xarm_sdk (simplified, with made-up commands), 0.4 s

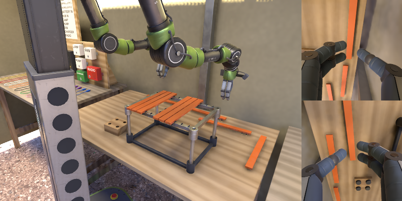R 672 -236 186, -2 0 -100, -94 -33 2, 17, tips 0 -18 145, 12 17 147, -12 17 147. L 646 249 195, 0 0 -100, 96 27 0, 18, tips 0 18 145, 12 -17 146, -12 -17 146. Base. Camera -194 -787 557, 53 76 -38, 81 -58 -1
right.set_servo_cartesian([672.1, -236.3, 186.5, 179.1, 0.1, -70.8])
right.set_gripper_position(118)
right.move_thumb(0.0, -17.6, 145.3)
right.move_index(11.5, 17.0, 146.5)
right.move_middle(-11.5, 16.9, 146.8)
left.set_servo_cartesian([646.4, 249.3, 194.6, 179.8, 0.0, 105.8])
left.set_gripper_position(120)
left.move_thumb(0.0, 18.0, 145.3)
left.move_index(11.5, -17.1, 146.3)
left.move_middle(-11.5, -16.8, 146.4)
base.move(0.0, 0.0, 0.0)

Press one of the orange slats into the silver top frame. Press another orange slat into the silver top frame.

right.set_servo_cartesian([674.7, -237.0, 156.9, 179.8, 0.0, -70.8])
right.set_gripper_position(120)
right.move_thumb(0.0, -17.8, 145.4)
right.move_index(11.5, 17.2, 147.0)
right.move_middle(-11.5, 17.3, 147.0)
left.set_servo_cartesian([645.9, 248.9, 161.6, 179.9, 0.0, 105.8])
left.set_gripper_position(119)
left.move_thumb(0.0, 17.7, 145.5)
left.move_index(11.5, -17.5, 146.4)
left.move_middle(-11.5, -16.8, 146.1)
base.move(-0.2, -0.2, 0.0)
